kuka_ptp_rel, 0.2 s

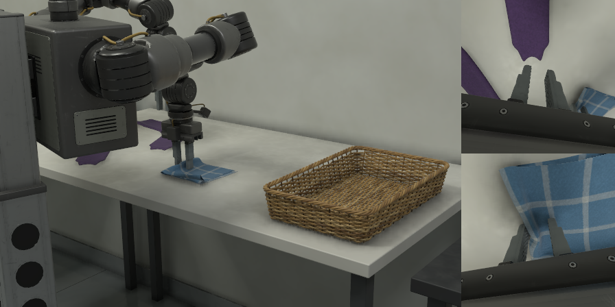R joints 97 -17 -110 94 -70 5 1, 392 87 20, 1 -3 -100, 34 -94 4, 30. L joints 119 44 -122 120 -71 13 9, 458 313 133, 0 0 -100, 44 -90 0, 22. Torso joints 672. Base. Camera -506 -1505 590, 53 80 -29, 83 -56 -2

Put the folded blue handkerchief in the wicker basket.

R: PTP_REL {A1 -0.14, A2 -0.28, A3 -0.21, A4 -0.02, A5 -0.13, A6 -0.23, A7 0.18}
L: PTP_REL {A1 -0.03, A2 -0.06, A3 0.00, A4 -0.06, A5 0.01, A6 0.01, A7 -0.01}
